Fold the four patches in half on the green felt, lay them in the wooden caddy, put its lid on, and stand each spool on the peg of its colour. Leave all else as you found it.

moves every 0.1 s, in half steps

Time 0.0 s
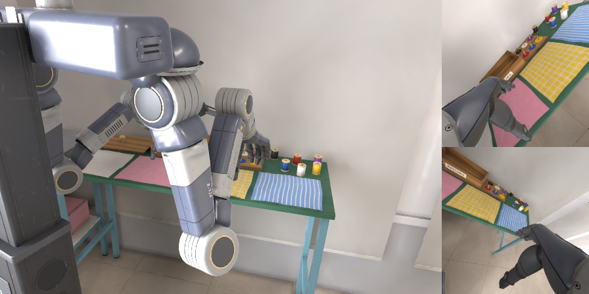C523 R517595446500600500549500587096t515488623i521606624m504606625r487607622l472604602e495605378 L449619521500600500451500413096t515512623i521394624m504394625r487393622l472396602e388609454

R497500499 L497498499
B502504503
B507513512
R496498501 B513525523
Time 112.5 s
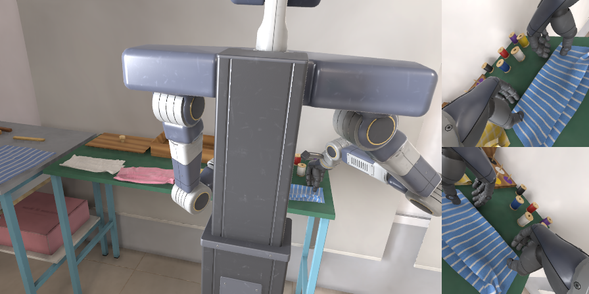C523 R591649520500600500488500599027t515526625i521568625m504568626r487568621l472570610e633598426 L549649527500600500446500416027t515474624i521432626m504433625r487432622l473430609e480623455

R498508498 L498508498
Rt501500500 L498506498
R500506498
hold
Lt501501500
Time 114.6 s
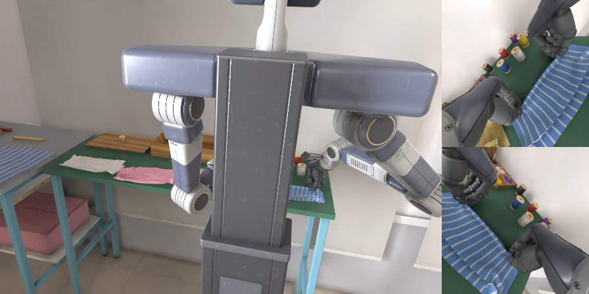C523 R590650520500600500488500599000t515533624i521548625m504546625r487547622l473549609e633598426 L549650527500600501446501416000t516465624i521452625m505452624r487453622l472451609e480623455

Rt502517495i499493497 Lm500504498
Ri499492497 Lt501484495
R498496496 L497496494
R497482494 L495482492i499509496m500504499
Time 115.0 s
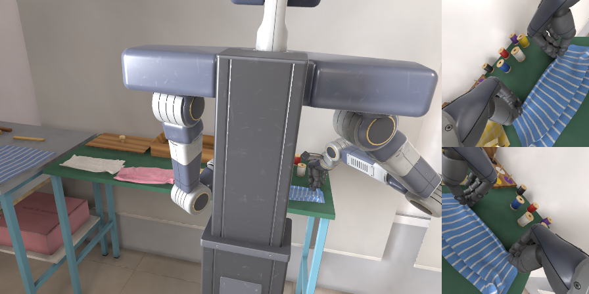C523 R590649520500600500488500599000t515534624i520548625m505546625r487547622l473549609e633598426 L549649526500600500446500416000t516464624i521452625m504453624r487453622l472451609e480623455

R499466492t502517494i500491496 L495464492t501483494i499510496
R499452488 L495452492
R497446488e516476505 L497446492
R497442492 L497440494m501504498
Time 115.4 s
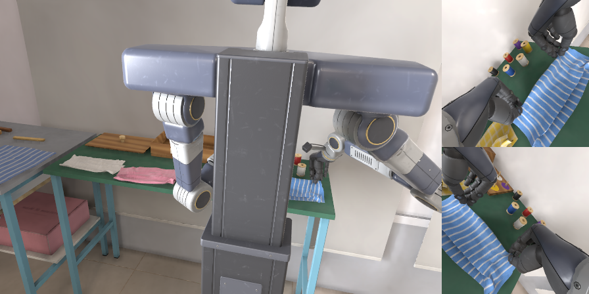C523 R590639518500600500488500599000t515534624i521548625m505546626r487547622l473549609e635595425 L549639525500600501446501416000t516463624i521452625m504454625r487453622l472451609e481622456

R497438494 L498436496
R497434494504500500500 L498434498502502500500i499510496
R498432496506500499500 L498432500506502499500m500504498
R498430496506500499500 L498432498506500497500
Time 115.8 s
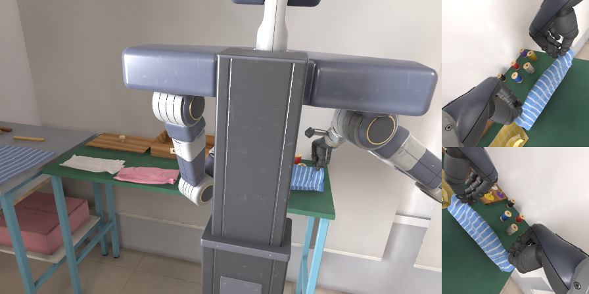C523 R590626517501600503488497599000t515534624i521548625m505546626r487547622l473549609e638591427 L549626525501600503445503416000t516464624i520452625m505454625r487453622l472451609e485620462

R498434496506500497500e515472515 L498434500506500497500
R498438500508500497500e515472513 L498438504508500499500
R500442504508500497500e511476513 L499444508510500499500
R501448508508500497500e509480513 L501448512508500497500
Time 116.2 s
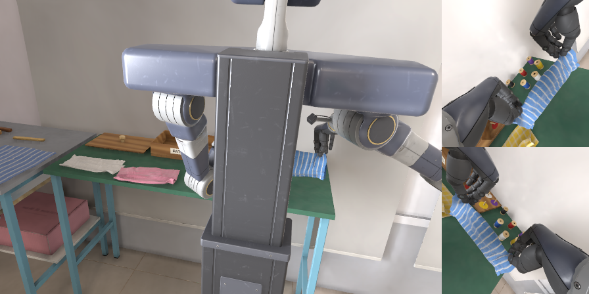C523 R590611518502600509488491599000t515534624i521548625m505546626r487547622l473549609e641585429 L549611527502600510445509417000t515464624i520452625m504454625r487453622l472451609e488618468

R501456510508500497500e507482513 L501456514508500497500
R499462510508500499500 L499462514508500499500
R499474508 L499474510
R500488502
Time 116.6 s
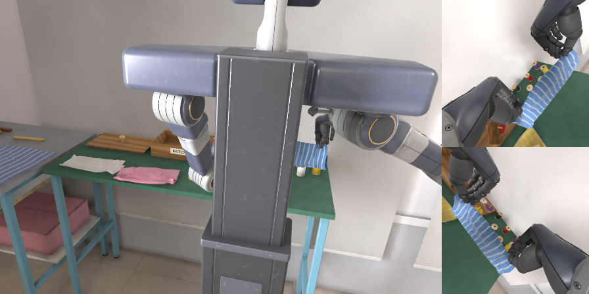C523 R591604520503599513488487598000t515534624i521548625m505546626r487547622l473549609e642582432 L550604530503599513446513417000t515464624i520452625m504454625r487453622l472451609e491615473

hold
hold
hold
hold
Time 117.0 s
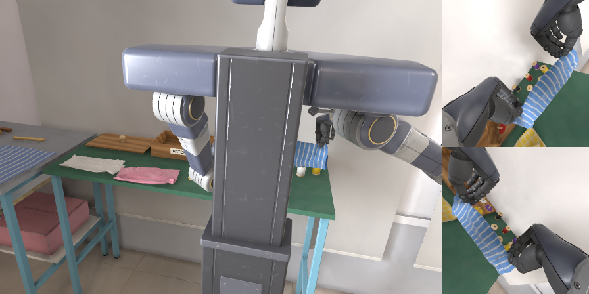C523 R591604520503599513488487598000t515534624i521548625m505546626r487547622l473549609e642582432 L550604530503599513445513417000t515464624i520452625m504454625r487453622l472451609e491615473

hold
hold
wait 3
B500502500
B500509500
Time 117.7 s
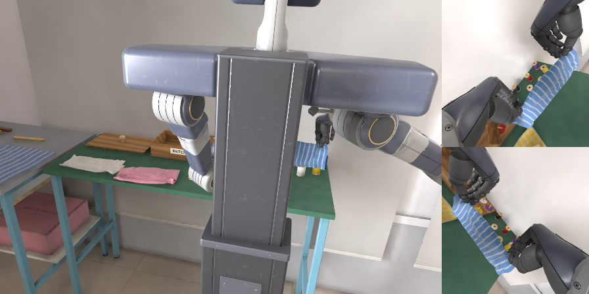C523 R591604520503599513488487598000t515534624i521548625m505546626r487547622l473549609e642582432 L550604530503599513445513417000t515464624i520452625m504454625r487453622l472451609e491615473

B501519499
B501529499
B502538499
B502546499
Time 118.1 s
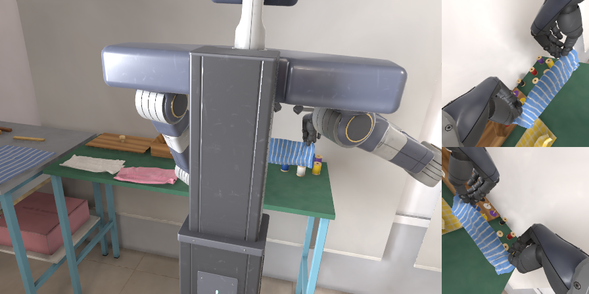C523 R577604524503599513488487598000t515534624i521548625m505546626r487547622l473549609e631582435 L536604533503599513445513417000t515464624i520452625m504454625r487453622l472451609e479615476

B502553499
B502559499
B503563499
R496498498 B503566499
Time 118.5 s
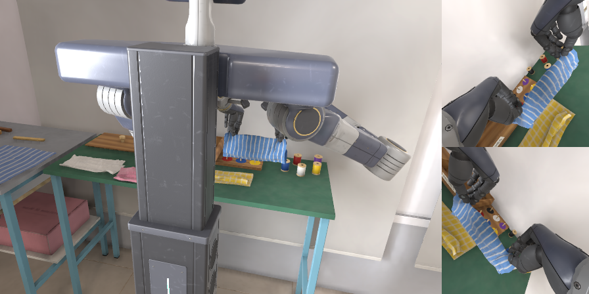C523 R552604530503599513489487599000t515534624i521548625m505546626r487547622l473549609e606582441 L511604540503599513445513417000t515464624i520452625m504454625r487453622l472451609e455615483

B503567498
B503567498
B503566499
B503563499
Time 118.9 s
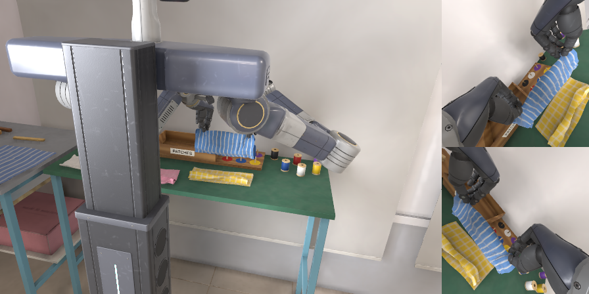C523 R524604538503599513489487599000t515534624i521548625m505546626r487547622l473549609e578582449 L483604548503599513445513418000t515464624i520452625m504454625r487453622l472451609e427615491

B503558499
B502552499
B502546499
B501538499
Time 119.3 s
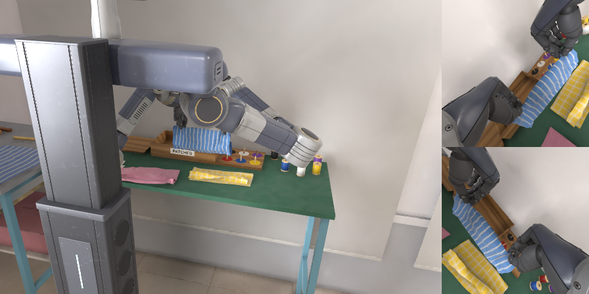C523 R504604544503599513489487599000t515534624i521548625m505546626r487547622l473549609e555582455 L464604554503599513444513418000t515464624i520452625m504454625r487453622l472451609e404615498

B501529499
B501520499
B501510500
hold
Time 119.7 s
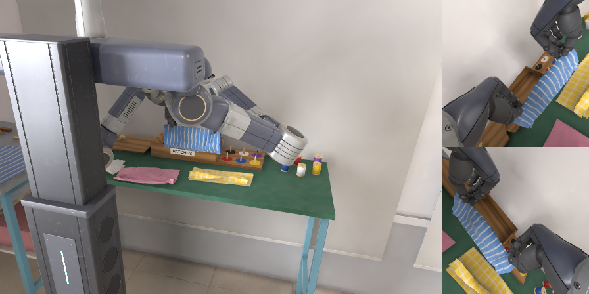C523 R495604546503599513489487599000t515534624i521548625m505546626r487547622l473549609e546582457 L454604556503599513444513418000t515464624i520452625m504454625r487453622l472451609e395615500

hold
hold
hold
hold
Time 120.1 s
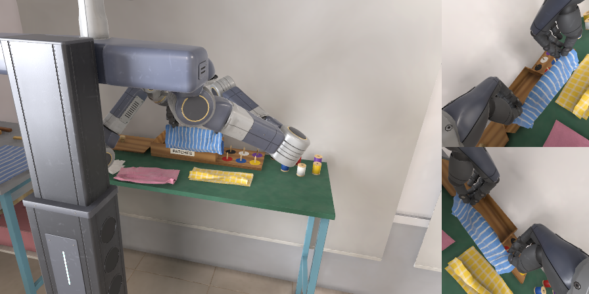C523 R496604546503599513490487599000t515534624i521548625m505546626r487547622l473549609e547582457 L456604556503599513444513418000t515464624i520452625m504454625r487453622l472451609e396615500

hold
hold
hold
R479498526502500500500 L478498524502500500500
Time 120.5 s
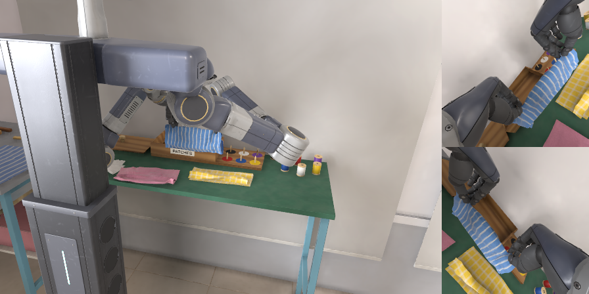C523 R496604547503599513490487599000t515534624i521548625m505546626r487547622l473549609e546582457 L455604557503599513444513418000t515464624i520452625m504454625r487453622l472451609e396615500

R457498553 L457498553
R450498563504498498500 L450500563502498498500
R456498561 L454500559504498498500
R467498552504498500500 L465498550
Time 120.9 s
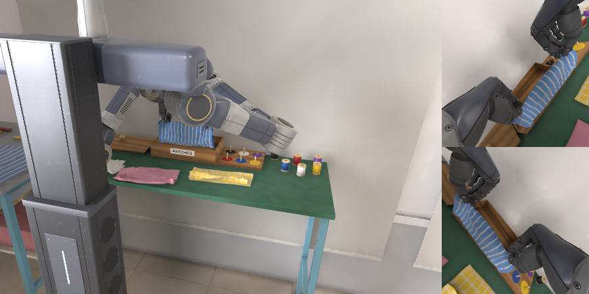C523 R486604561504599515488485598000t515534624i521548625m505546626r487547622l473549609e542581472 L445604570504599515445515418000t515464624i520452625m504454625r487453622l472451609e392614503

R478498544504498500500e484488542 L476498545504498500500
R486500544e486486538 L484500544504498500500
R491502545502500500500e483490534 L490502543
R494506543 L492506543
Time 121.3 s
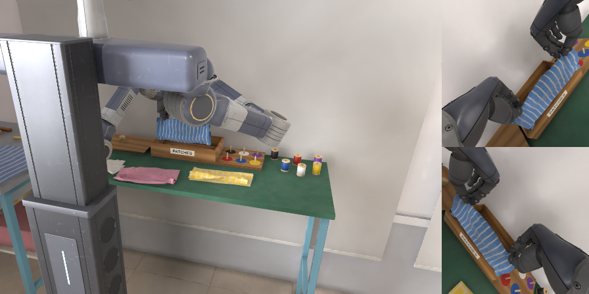C523 R484605570504599516488484598000t515534624i521548625m505546626r487547622l473549609e538578481 L443605579504599517446516418000t515464624i520452625m504454625r487453622l472451609e392612506

R496508539 L496508541
R497510530 L497510530
R498512520 L498512520
R499518510 L497518510
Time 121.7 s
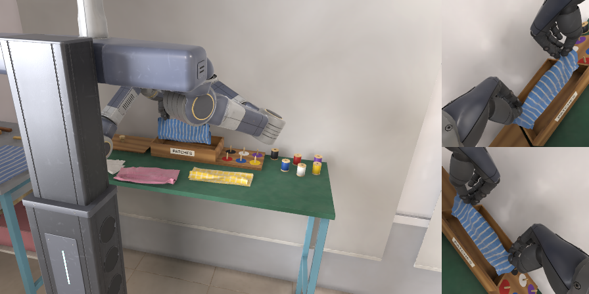C523 R483608577504599517488484598000t515534624i521548625m505546626r487547622l473549609e535578485 L442608587504599517446516418000t515464624i520452625m504454625r487453622l472451609e392611509

R500524502502500500500 L498524502502500500500
R500530500 L500530500
R500538500502500498500 L500538500502500500500
R500544500e495520490 L498544500
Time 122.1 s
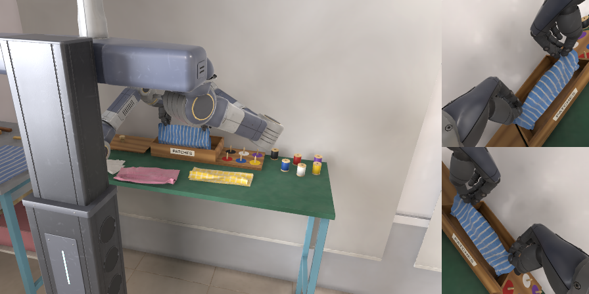C523 R483614578504598518488483598000t515534624i521548625m505546626r487547622l473549609e534582483 L443614587504598518446517418000t515464624i520452625m504454625r487453622l472451609e390613505

R500544498502500500500e497518490 L498546498502500498500
R500528498 L498528498
L498508498502500500500
hold
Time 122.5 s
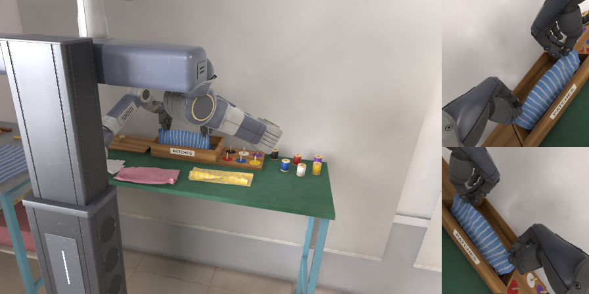C523 R483620578504598518488482598000t515534624i521548625m505546626r487547622l473549609e534585482 L442620588504598519446518418000t515464624i520452625m504454625r487453622l472451609e389615502

hold
hold
hold
hold
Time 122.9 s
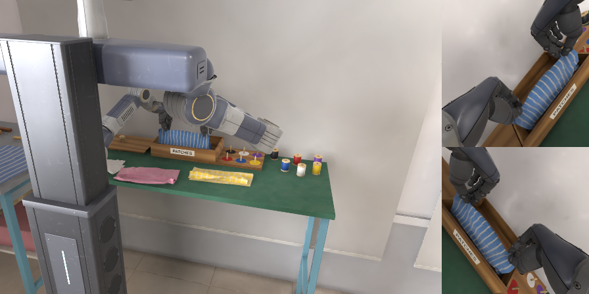C523 R483620578504598518488482598000t515534624i521548625m505546626r487547622l473549609e534585482 L442620588504598519446518418000t515464624i520452625m504454625r487453622l472451609e389615502

hold
hold
hold
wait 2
R500508504502500500500 L500506504
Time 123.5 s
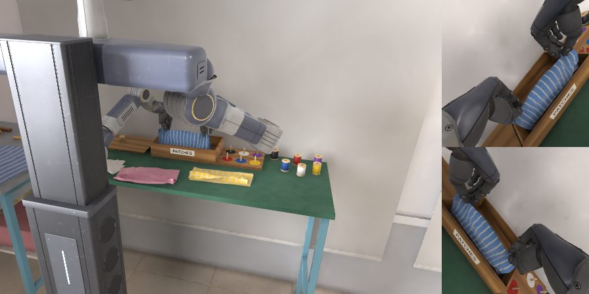C523 R483620578504598518488482598000t515534624i521548625m505546626r487547622l473549609e534585482 L442620588504598519446518418000t515464624i520452625m504454625r487453622l472451609e389615502

R501516510504500500500 L503516512504500500500
R502522516504500498500 L504522516
R504524520506500497500 L502526518506500497500
R504528522506500499500 L502528524506500497500
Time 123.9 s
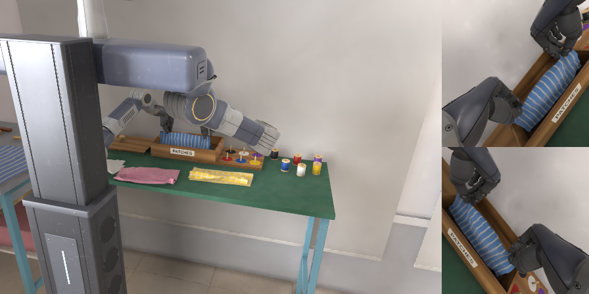C523 R484625582505598521487480597000t515534624i521548625m505546626r487547622l473549609e532587482 L443625591505598522446521419000t515464624i520452625m504454625r487453622l472451609e389616501

R504530524506500499500 L505532526506500499500
R507532527506500499500 L507530527508500499500
R507534529508500497500 L507532527
R507532529 L505534530506500497500
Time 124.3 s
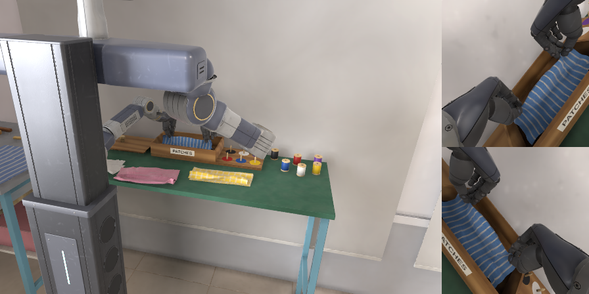C523 R486632587506597525487476596000t515534624i521548625m505546626r487547622l473549609e529590483 L445631597506597525446524419000t515464624i520452625m504454625r487453622l472451609e389615502

R507532529506500499500e484502516 L505532530508500497500
R505530530508500499500 L505530530
R507528527 L507526529506500499500
R507524527506500499500 L507524527508500499500
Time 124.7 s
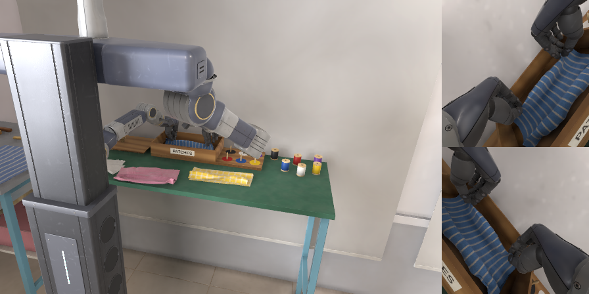C523 R487640595507595529487472595000t515534624i521548625m505546626r487547622l473549609e525591486 L447639605507595529446528421000t515464624i520452625m504454625r487453622l472451609e390614504

R507520525508500497500 L504522524506500497500
R504516520 L502516522506500497500
R502512516504500500500 L502512518
R501506510 L501506508
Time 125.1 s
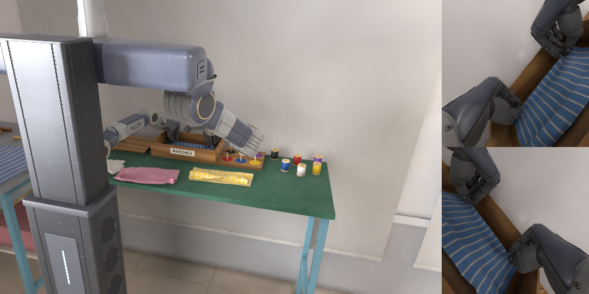C523 R489644601508594533487468594000t515534624i521548625m505546626r487547622l473549609e521592489 L448644610508594533447532422000t515464624i520452625m504454625r487453622l472451609e390612506

L500500500502500500500
hold
hold
hold
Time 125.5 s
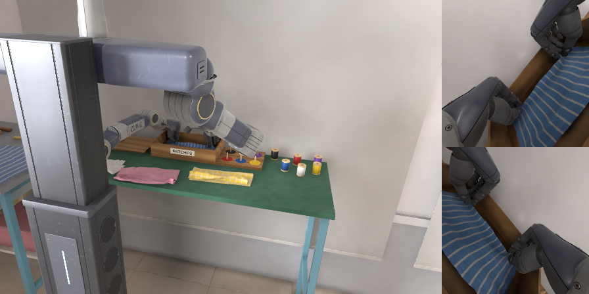C523 R489644601508594533487468594000t515534624i521548625m505546626r487547622l473549609e521592489 L448644611508594533447532422000t515464624i520452625m504454625r487453622l472451609e390612506

hold
R500498496t501514496i499494498m500498498r500502500l499502500 Lt501486495i500507497m500501499r500498500l500499501
R500496496t501505498i500505500m499509500r499510501l499508501 L498496496t500496498i501496500m500491500r500490501l498492501
R497494494t500494500i500515501m499517500r500519500l498516501 L497494494t500508500i501484501m500478502r500485500l499482501
R497490492t500489501i500518501m499520500r500519500l500516500 L497492492t500512501i500481501m500484501r500484500l500481500
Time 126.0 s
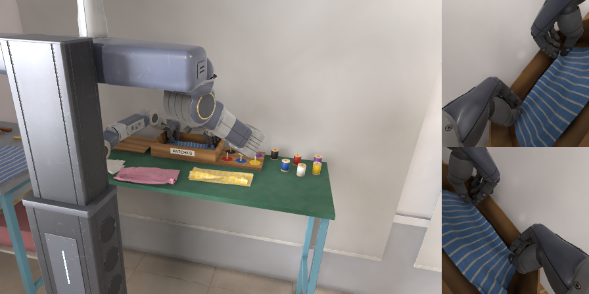C523 R489643600508594533487468594010t515533623i521557625m504558625r487558621l471561610e521592488 L448643610508594533447532422009t515467623i521444626m504440625r487442622l471438610e390613506

R497486490t500488502i500515500r499514500l501514499 L497486490t500512501i500482499m500488500
R497480488i500509500m500508500r501511500l501508499 L497480488m500491499r501493499l501494499
R497470488498500500500t500498500r501509500 L499472488498500500500t500502500m500495500r501491499l501497499
R497462488496500500500r501504500e517476506 L499464488494500501500i500499500r500495500
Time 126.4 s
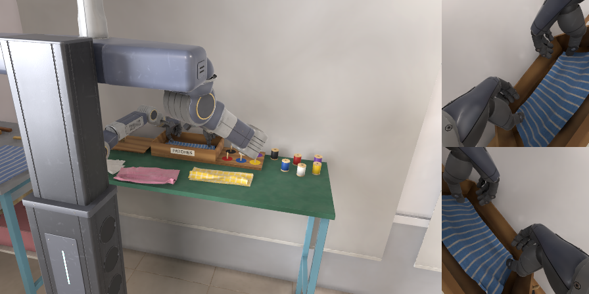C523 R488638598508594532487469594030t515524625i521570626m504569625r488572621l472571609e523592487 L447638608508594533447531422031t515476624i521430625m504430625r488430621l472429609e390613505

R499456486494500501500r500499500 L499454488494500501500r500498500
R499454486494500503500 L498454484494500503500
R500462482494500503500 L502462482494500503500r500501500
R506472477492500501500 L506474477494500501500
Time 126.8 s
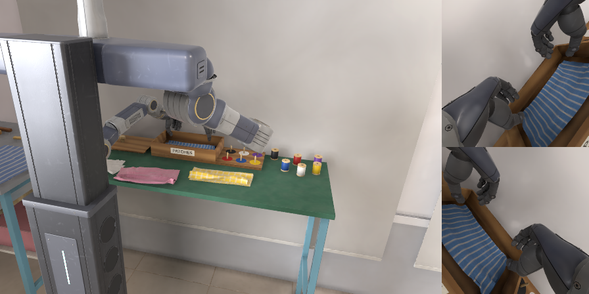C523 R489630595506596528488473595030t515525624i521570626m504570625r488570621l472571609e528587487 L448630605506596528446527420030t515476624i521431625m504430625r488430621l472428609e391612507

R515480468492500501500 L515482468492500501500
R524486457492500503500 L526486457490500503500
R537488446490500503500 L537486446490500503500
R544490439490500501500e540488456 L546488437492500503500
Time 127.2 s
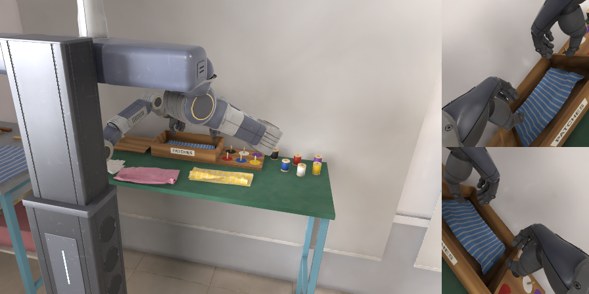C523 R494628587505597523488478597030t515525624i521570626m504570625r488570621l472571609e534586481 L453627596505597522446522419030t515476624i521431625m504430625r488430621l472428609e393612505

R550490435490500501500 L550490435492500503500
R551492434490500503500 L551492432490500501500
R550494437490500503500 L549496433490500501500
R548498437490500501500 L546498435490500503500
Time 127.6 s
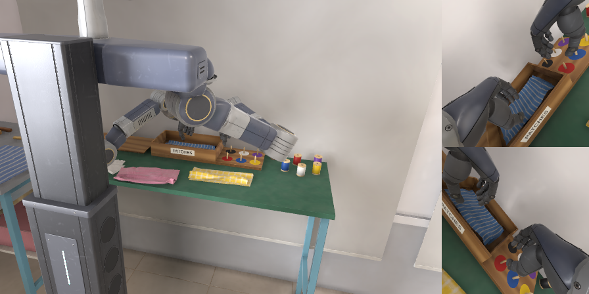C523 R506626571504599515488485598030t515525624i521570626m504570625r488570621l472571609e542584468 L465626580503599515446515417030t515476624i521431625m504430625r488430621l472428609e397613503

R546498435492500501500e526488443 L545500433492500503500
R545502433492500503500 L545502431492500501500
R547506431492500503500 L545506427492500501500
R545510433490500501500 L545510427492502501500
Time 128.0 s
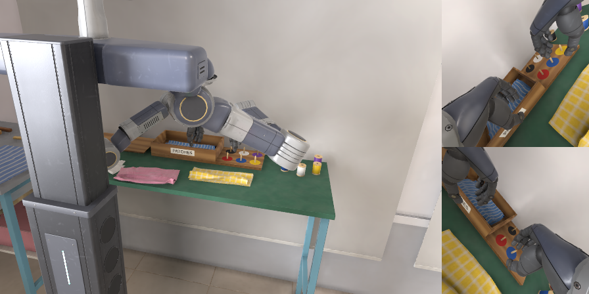C523 R517627556502600510488491599030t515525624i521570626m504570625r488570621l472571609e546583453 L476627564502600509446509417030t515476624i521431625m504430625r488430621l472428609e401613500

R542514437490500501500 L541514433492502503500
R535516446492500501500 L534516444492500503500
R524520461492500501500 L524520461492500501500
R516524476494500503500 L515526474494500501500
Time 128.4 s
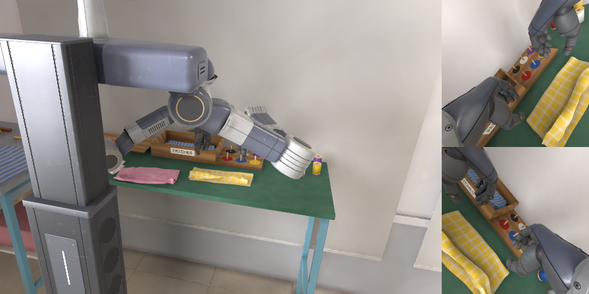C523 R524631545501600504488496599030t515525624i521570626m504570625r488570621l472571609e547584443 L483632553501600504445503416030t515476624i521431625m504430625r488430621l472428609e404613497

R509536487494500501500e497504494 L509536485494500501500
R505546489494500501500e496506500 L505544489496500500500
R503546494 L501546494496500500500
R502542496498500500500 L500544496
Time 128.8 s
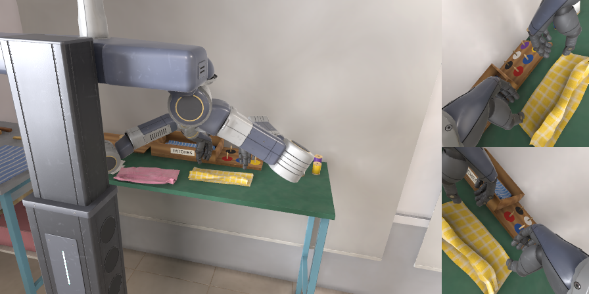C523 R526641544500600500488500599030t515525624i521570626m504570625r488570621l472571609e546586441 L484641551500600500445500416030t515476624i521431625m504430625r488430621l472428609e403614495

R498538498 L500538498
R498534498 L498534498
R498526500 L496526498
R498520498 L496522498
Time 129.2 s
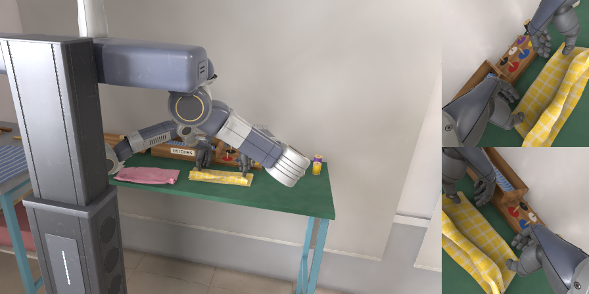C523 R526648544500600500488500599030t515525624i521570626m504570625r488570621l472571609e544589441 L484648551500600500445500416030t515476624i521431625m504430625r488430621l472428609e402615494

R496514498 L498514500
R498510498 L498510500
hold
hold
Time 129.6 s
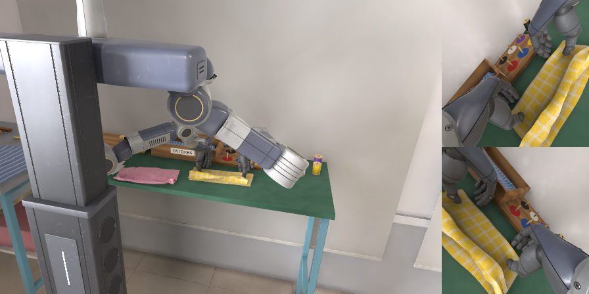C523 R526650543500600500488500599030t515525624i521570626m504570625r488570621l472571609e543590441 L484650551500600500445500416030t515476624i521431625m504430625r488430621l472428609e402616493

hold
Rt500503500i500494500m500496500r500496500l500496500 Lt500496500i500503500m500504500r500504500l500504500
Rt500504500i500493500m500495500l500495500 Lt500495500i500504500m500505500r500505500l500505500
Ri500493499m500495500r500496500l500495500 Li500504500m500505500r500505500l500505500
Rt500505500i500493499m500495500r500496500l501494500 Lt500494500i500504500m500505500r500505500l500505500
